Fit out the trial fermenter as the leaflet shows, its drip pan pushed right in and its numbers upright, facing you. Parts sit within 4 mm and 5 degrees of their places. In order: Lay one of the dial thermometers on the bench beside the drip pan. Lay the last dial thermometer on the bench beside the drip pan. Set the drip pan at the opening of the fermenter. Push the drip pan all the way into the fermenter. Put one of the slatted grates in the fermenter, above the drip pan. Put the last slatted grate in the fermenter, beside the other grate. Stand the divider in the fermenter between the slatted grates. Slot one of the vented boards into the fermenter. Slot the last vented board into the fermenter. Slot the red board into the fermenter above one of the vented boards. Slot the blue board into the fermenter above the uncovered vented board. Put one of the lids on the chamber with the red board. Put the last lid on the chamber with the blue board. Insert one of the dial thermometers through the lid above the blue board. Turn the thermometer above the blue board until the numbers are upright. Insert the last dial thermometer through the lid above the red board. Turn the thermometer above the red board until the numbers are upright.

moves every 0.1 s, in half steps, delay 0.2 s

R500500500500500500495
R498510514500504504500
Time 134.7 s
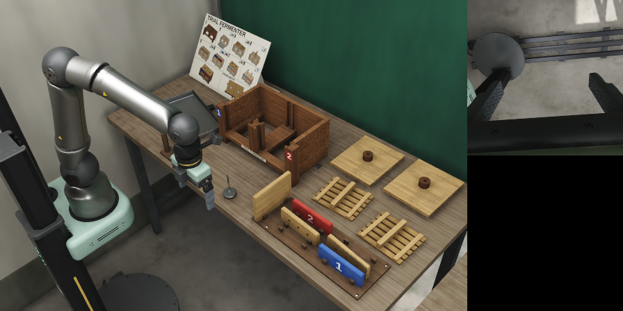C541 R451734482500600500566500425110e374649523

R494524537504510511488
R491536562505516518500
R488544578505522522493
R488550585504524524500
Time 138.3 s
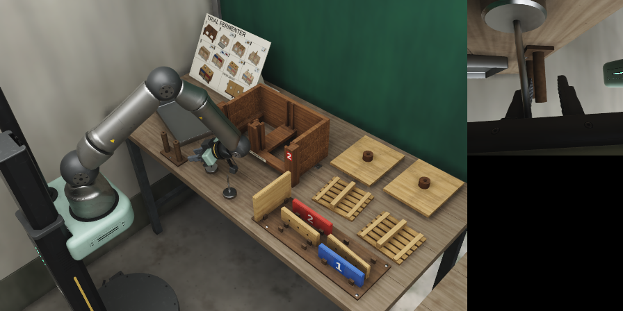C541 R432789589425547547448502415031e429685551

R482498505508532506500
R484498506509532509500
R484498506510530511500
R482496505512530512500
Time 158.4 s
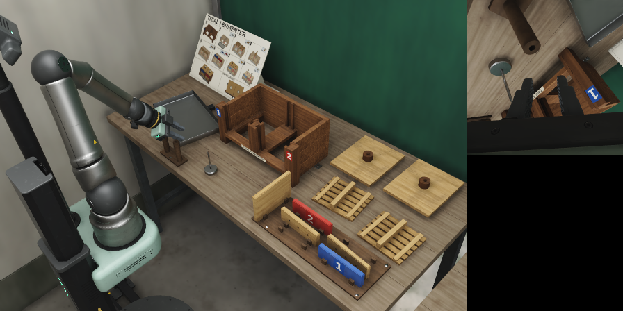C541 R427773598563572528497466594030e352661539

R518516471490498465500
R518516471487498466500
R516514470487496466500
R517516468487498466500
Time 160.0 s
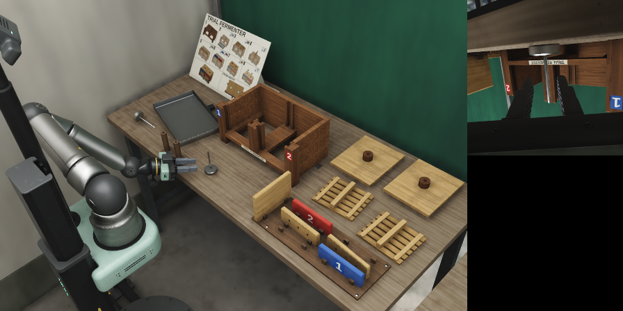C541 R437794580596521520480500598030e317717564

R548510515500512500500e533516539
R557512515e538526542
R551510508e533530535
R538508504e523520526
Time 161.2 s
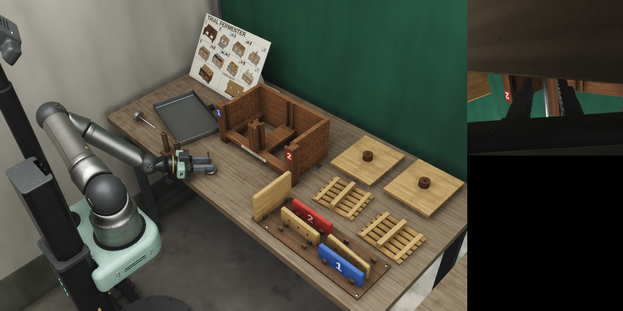C541 R451797584597521515485500599019e327724575

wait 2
R498476499
R498448499
R500420500e495426472
R499404506501500503500e495410458
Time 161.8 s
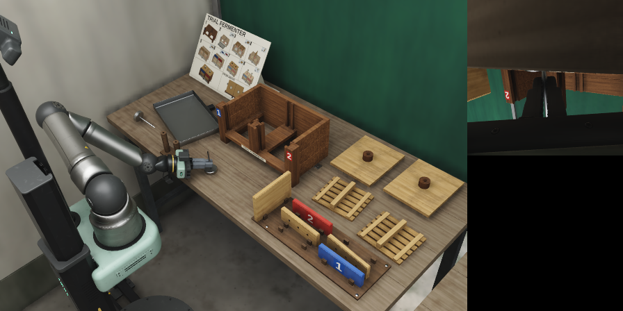C541 R451793584597521514485500599005e327719573

R493412521505502513500e505392450
R487434538511502525500e518392447
R483464552515500531500e524412456
R481490555514500533500e533432471
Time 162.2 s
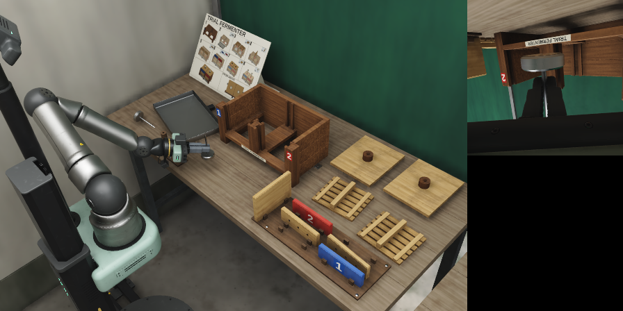C541 R450775587595528514486496599005e328696563

R481506557514502533500e546438481
R481510557515504535500e567432484
R479512556515504535500e586426484
R477514555512504536500e600428484
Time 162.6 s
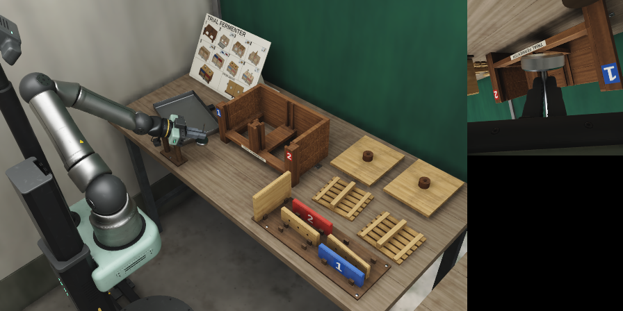C541 R446773599586549517490483598005e338681557

R476512553512504536500e602440483
R474512552512506536500
R471514548512506536500
R468516547512506536500
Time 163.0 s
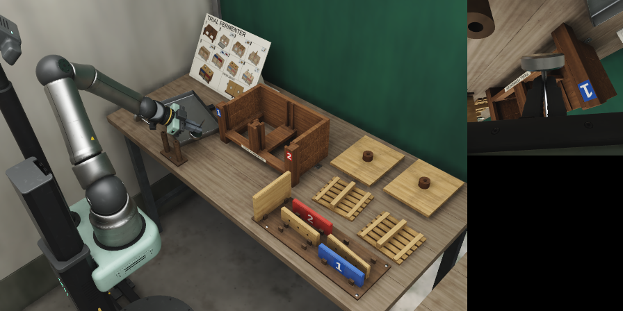C541 R441775609573566520499473596005e355670555

R463516542510508535500
R462518540509508537500
R459518536509508537500
R457520536508510536500
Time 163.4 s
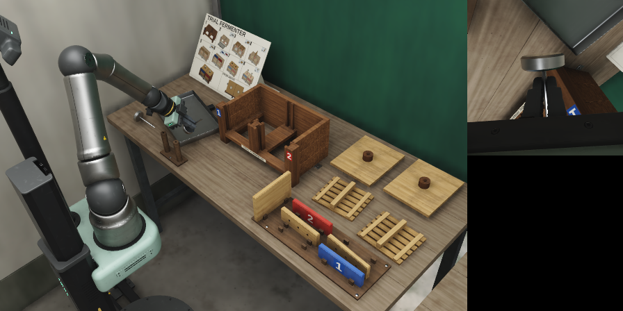C541 R434779620554581522513466593005e373664553

R454520534508510536500
R452522529508508536500
R449524525505510537500
R446526526503510537500
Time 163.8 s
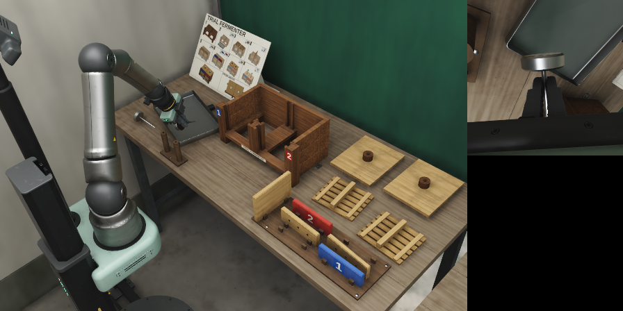C541 R425783628531592525529466590005e387664553

R444526523503510537500
R443524520503510537500
R443524520502510538500
R444526521502510538500
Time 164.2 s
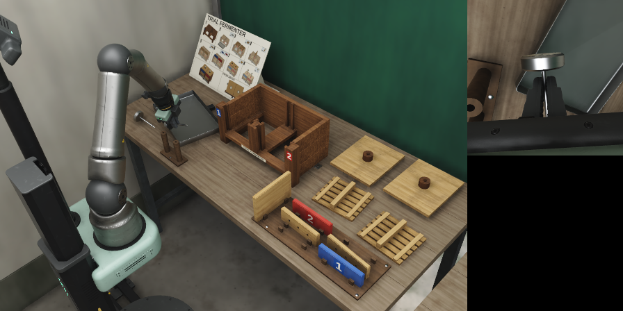C541 R411788634505596527545474585005e402668555

R445524519500510538500
R444524521499510537500
R447522520498510534500
R455518517499508530500
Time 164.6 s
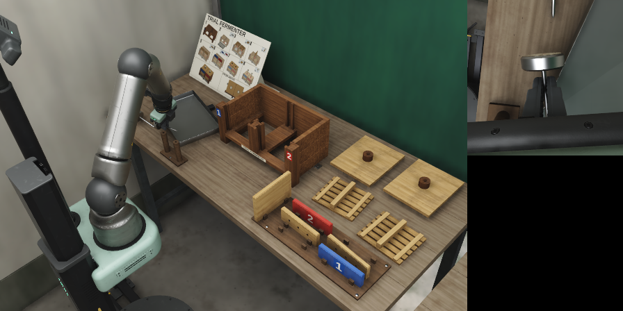C541 R401793638483594528556486582005e412673557

R473510507500504520500
hold
R498500499500500500500
hold
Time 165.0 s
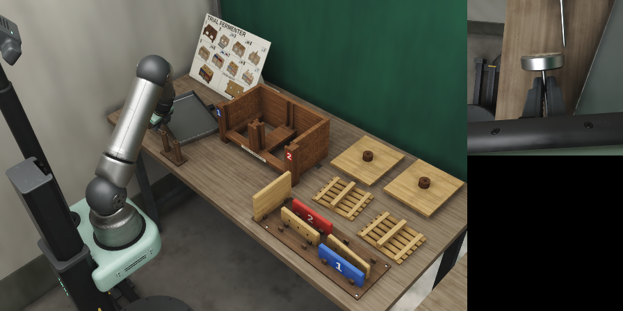C541 R391796642464589529562500578005e423681560

R500502500
R500512500
R502522501501500503500
R502526501
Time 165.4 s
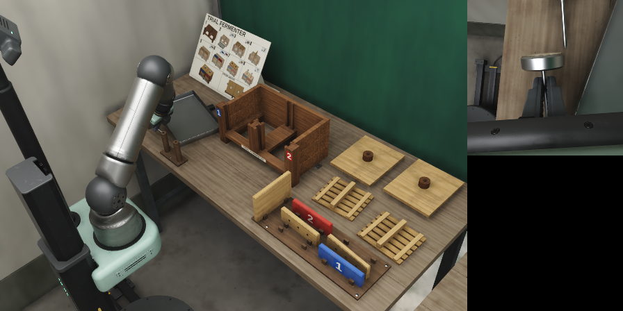C541 R391797641464589529562500578005e422681560

R500524500
R498522499
R501518498
R502510501
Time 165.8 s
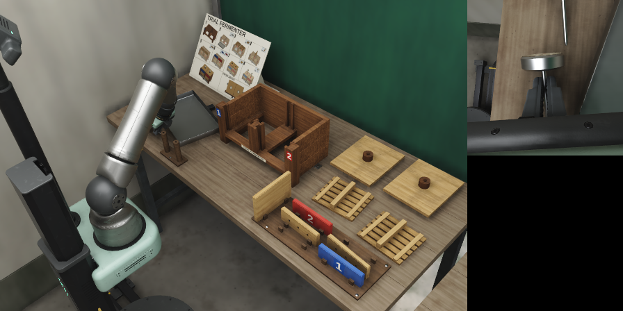C541 R391802642463588529562500578005e425686563

R500504500
hold
hold
R500500500500500500500
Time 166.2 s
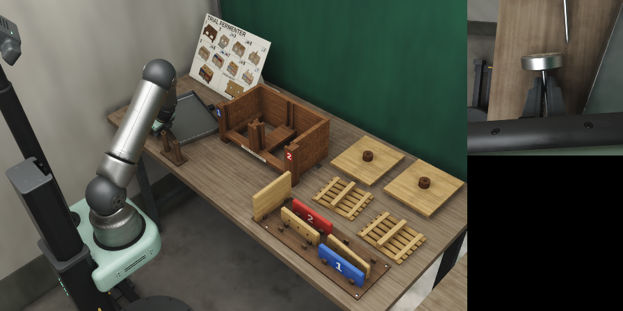C541 R391804642464589529562500578005e425686563

hold
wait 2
R500500500500500500522
hold
hold
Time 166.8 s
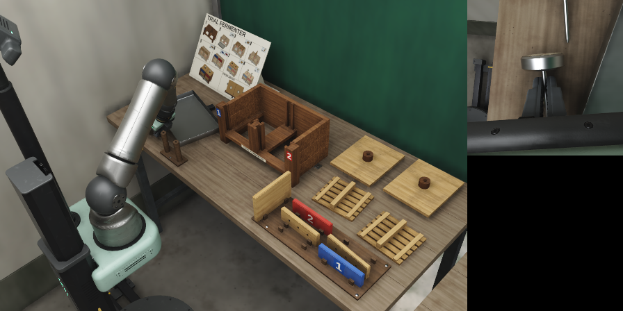C541 R391804642464589529562500578005e425686563

hold
hold
hold
R510478493
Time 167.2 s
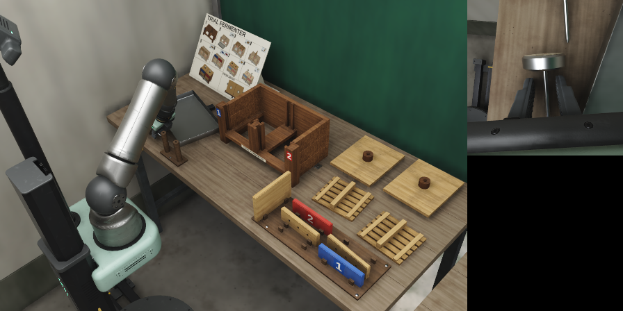C541 R391804642464589529562500578027e425686563

R518452489
R531436499498504499500
R544438515495508498500
R567460535491516496500
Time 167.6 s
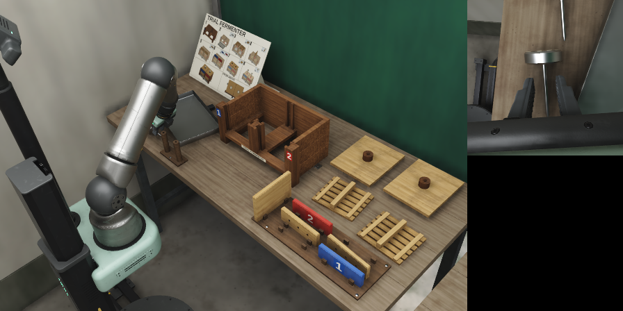C541 R395795640465589529563500578027e424681558

R587486546488520492500
R597500553486522492500
R599500554487524490500
R600500555489524491500
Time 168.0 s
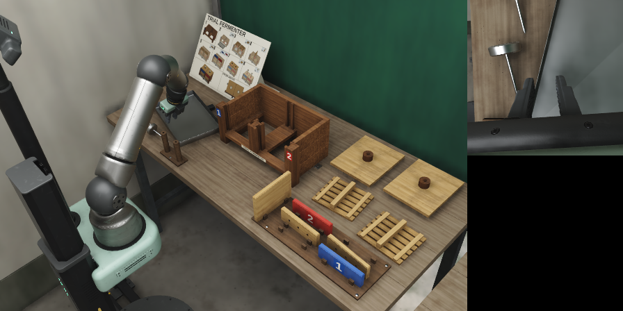C541 R413790650473593525573503568027e422683562

R599500554490524489500
R599500554490524489500
R590498552492524490503
R576500541493520490500
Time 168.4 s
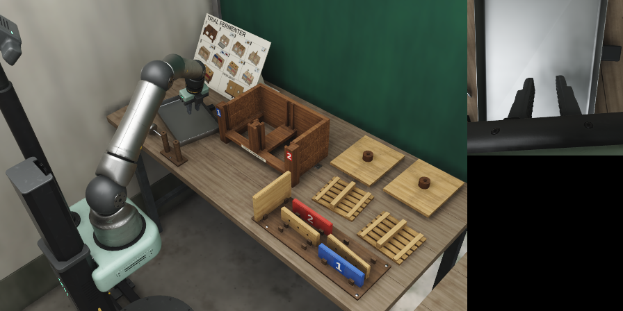C541 R435790662484596521585502553027e422694571

R555498529496514494500
R527498517
R508500506
R500500500501500498500
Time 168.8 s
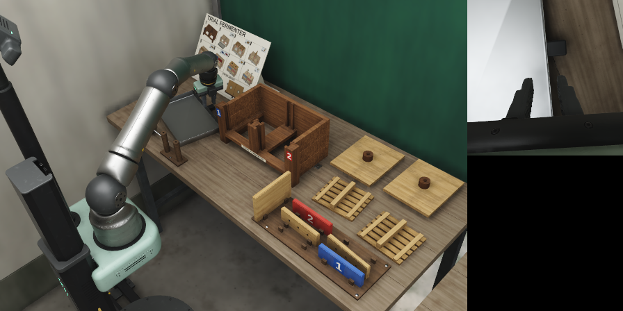C541 R447789668490598519590501544030e423704576

R500500500
hold
hold
R497526507500498500500
R493550515500496500500
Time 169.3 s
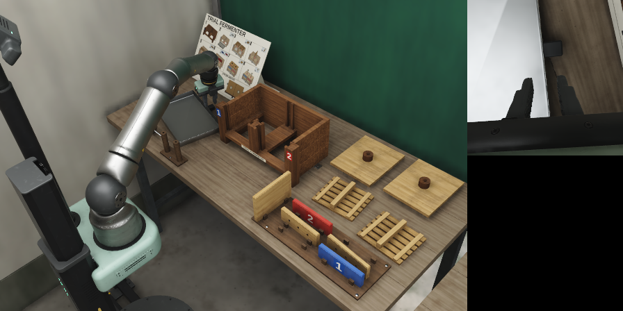C541 R447789668491598519590500543030e423704576

R493560515
R495550511
R497538507
R498526504
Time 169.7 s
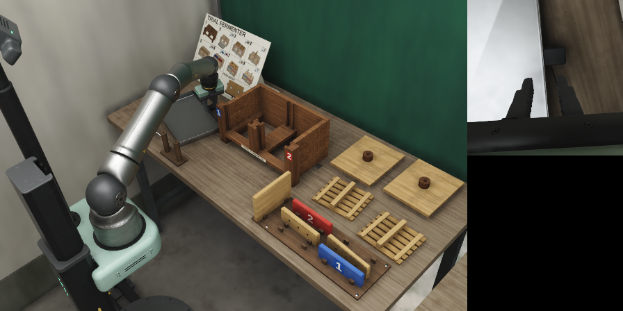C541 R446800671490598518589500545030e423713580

R499510502
hold
hold
R500500500500500500470
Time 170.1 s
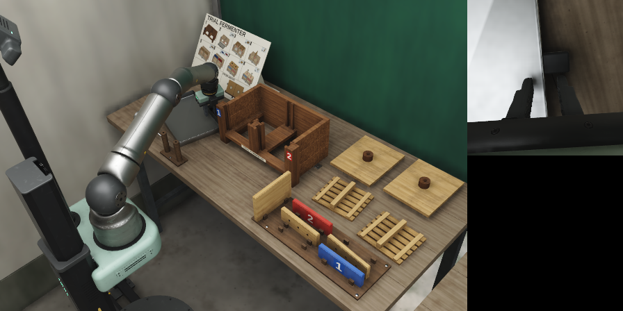C541 R446804672491598519589500545030e423715581

hold
hold
hold
hold
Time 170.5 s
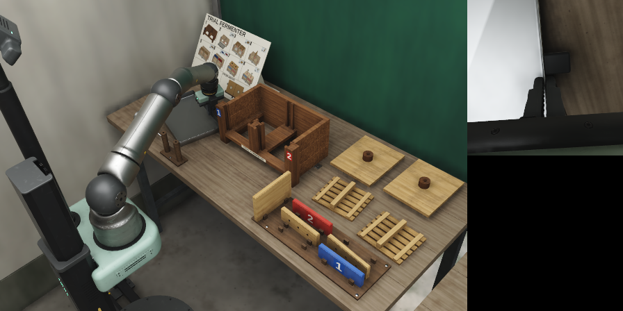C541 R446804672491598519589500545002e423715581

hold
R500476500
R500448500
R498416499
R500398500
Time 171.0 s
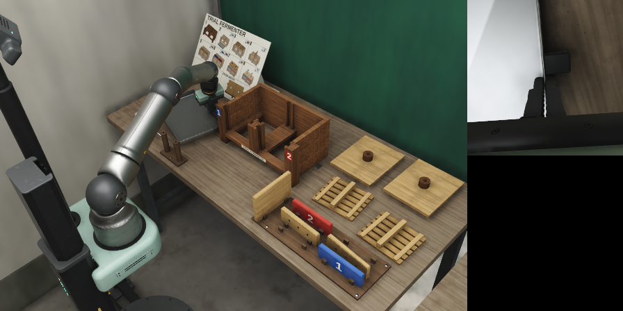C541 R446799672492598519589499545003e422712580

R500388500
R500388500
R498392499
R497392501
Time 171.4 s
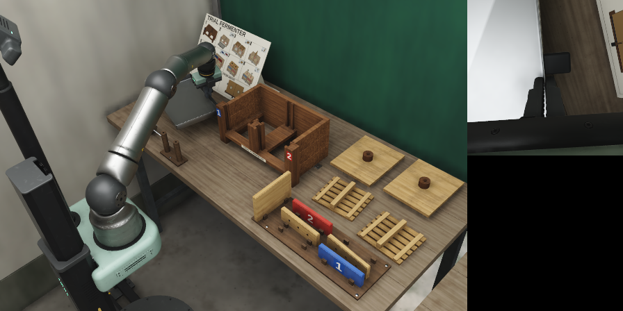C541 R446776672491598519589499545003e420703577

R497390501499500502500
R500392500
R498392495499504502500
R495394487498508504500
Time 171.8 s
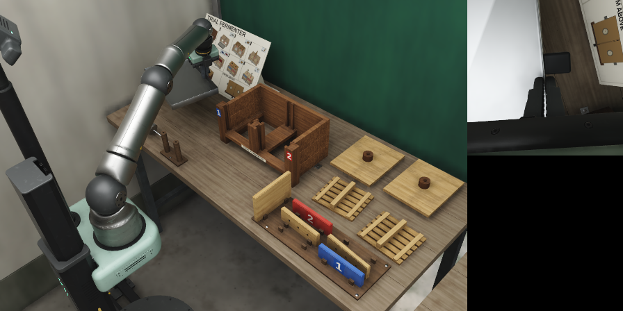C541 R446752672491598518589499545003e418701577

R487406470496518505500
R482424452494528504500
R477440439494534504500
R476462436493536506500
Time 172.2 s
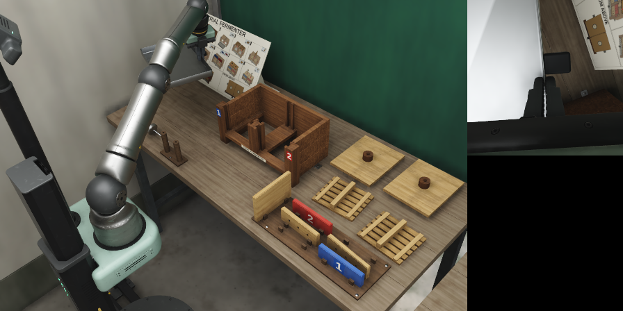C541 R443732666493598517594502533003e416693573

R478476437493536506500
R476478436493534506500
R476478436493534506500
R477478439494536504500
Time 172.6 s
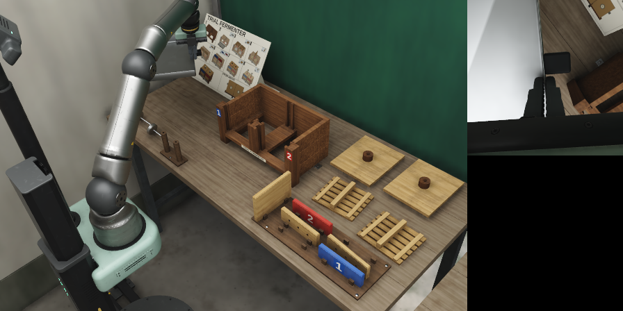C541 R438725652495599514600505505003e410674559

R476478436494536504500
R476478436494536504500
R477478439494536504500
R477478439495536502500
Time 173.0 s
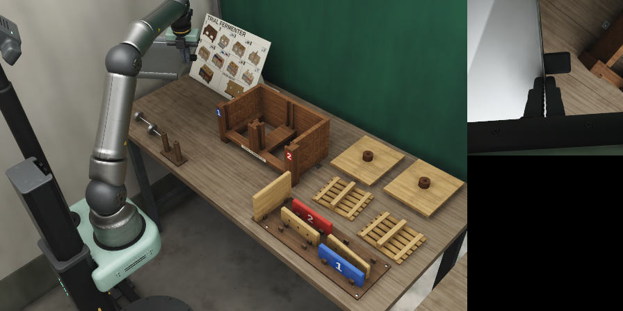C541 R433721638497599510597505477003e403663547

R475478438495534502500
R475478438495534502500
R477478439497536503500
R479478440497536501500
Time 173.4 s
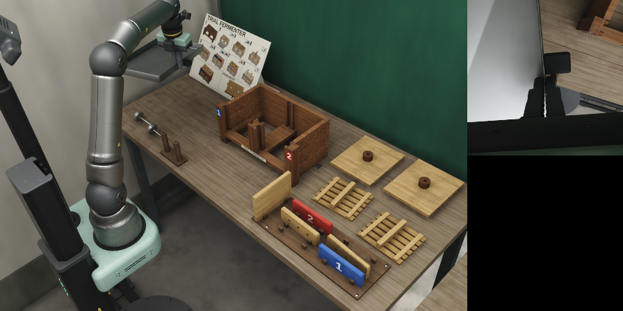C541 R429718626499600507589504454003e399657539

R479480440496536500500
R481484441496536500500
R486490443498536499500
R488492444498536499500
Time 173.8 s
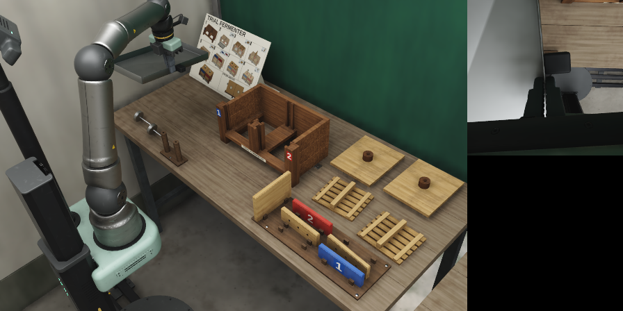C541 R424714613501600503572501430003e393652527

R491496448498534499500
R495502449498534499500
R498506451498536499500
R501510454499536497500
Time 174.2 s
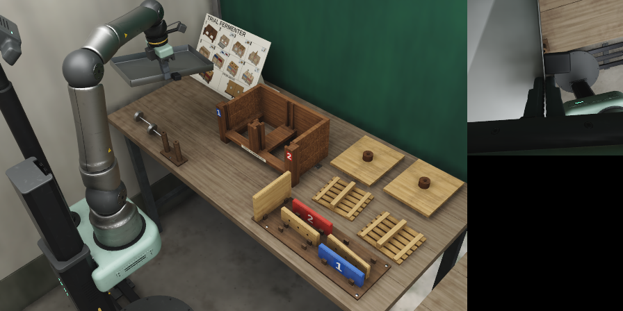C541 R422713600503600500550498413003e389649517

R505514456499536497500
R507518455499536497500
R511522457500536496500
R514528460500536496500
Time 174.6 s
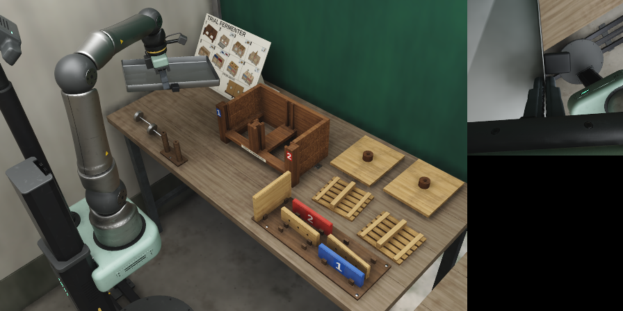C541 R423717589505600496520495402003e386648508

R517532464500534496500
R521536463500534496500
R525538465501536494500
R527542466501536494500
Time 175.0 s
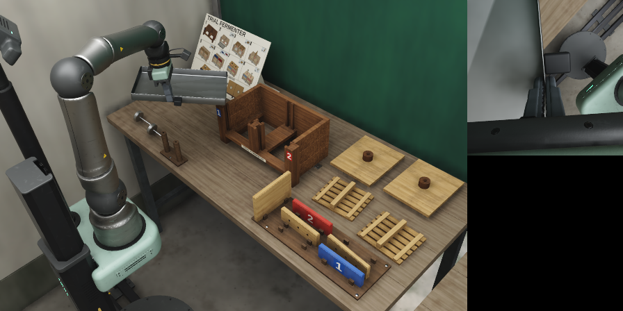C541 R427724580507599492492493401003e385647504

R529546469502536492500
R531548470502536492500
R531550470502534492500
R533550471500534491500
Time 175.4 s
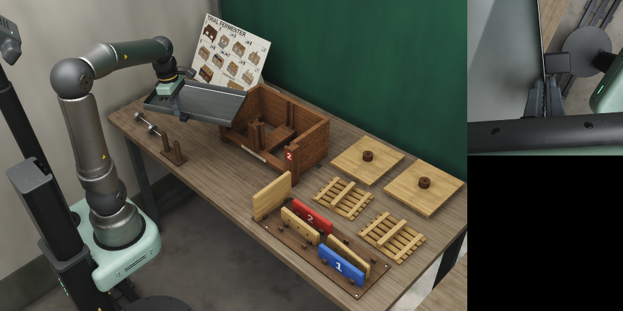C541 R432733574509599490467493406003e385647504

R531552470500536491500
R531556470502536492500
R531566470502534492500
R529576471502530490500
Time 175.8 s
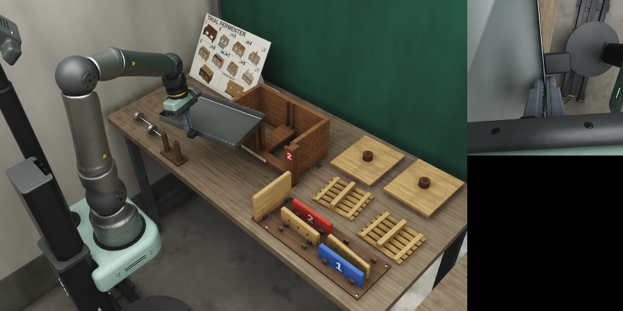C541 R439745567511598486442495419003e387648507

R523584480502524492500
R515586487501516494500
R507588494500508496500
R502586496e523518561
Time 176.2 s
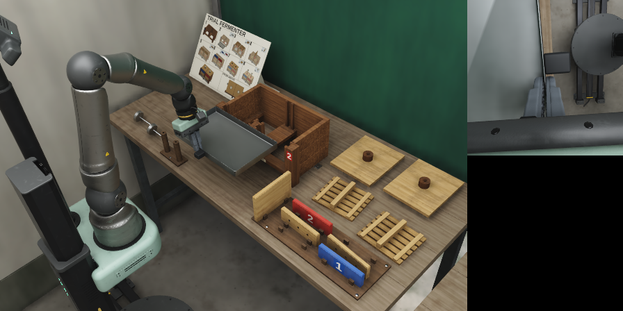C541 R445763562512598484426498433003e392649514

R501584498
R499584502
R500586500
R500582500
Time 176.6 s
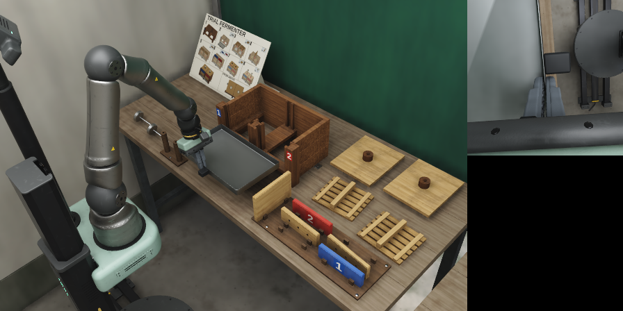C541 R445785561513598483424498435003e401655532

R500570500
R500554500
R500528500
R502506501
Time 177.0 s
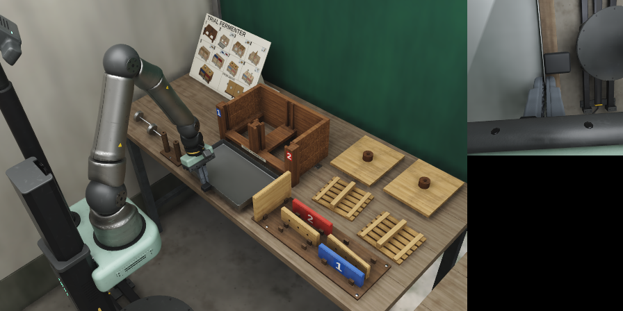C541 R445800561513598483424498434003e406661543

hold
hold
R501500498503500497500
R504502500504500495500
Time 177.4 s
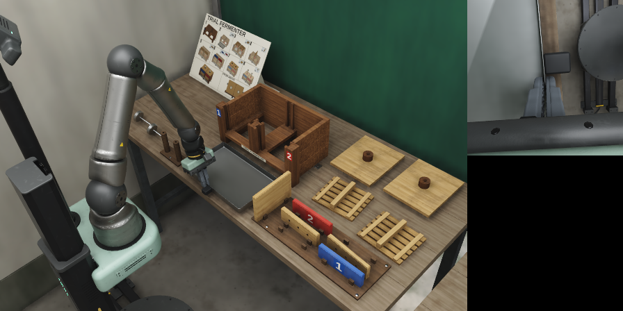C541 R445803561513598483424499435003e407664546

R512502508
R519500517
R527498523
R533496528502500496500
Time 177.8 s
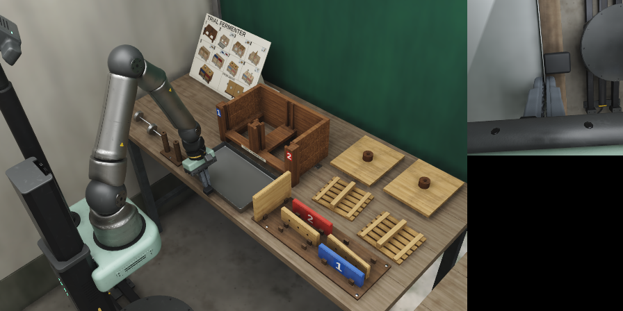C541 R448803563514598485424500435003e408664547

R542496537
R549496542
R551498543
R550498545e532522512
